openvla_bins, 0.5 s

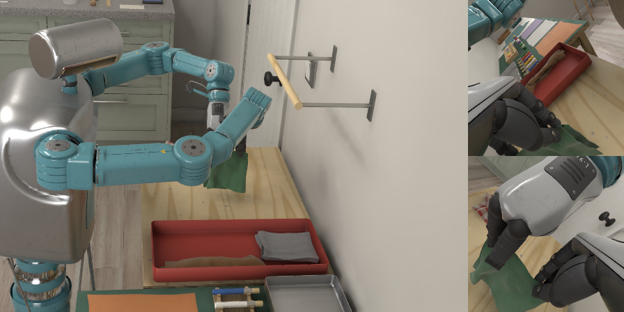R 17 -16 1890, -8 88 46, -10 -47 88, 0, tips 14 37 125, 20 52 125, 4 50 125. L -62 -19 1880, -7 88 46, -9 -47 88, 0, tips 14 -36 125, 24 -47 125, 4 -51 126. Base. Camera 1019, 8 -88 -46

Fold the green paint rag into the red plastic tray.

128 128 128 128 128 128 0 128 128 128 128 128 128 128 128 128 128 128 128 128 128 128 0 128 128 128 128 128 128 128 128 128 128 128 128
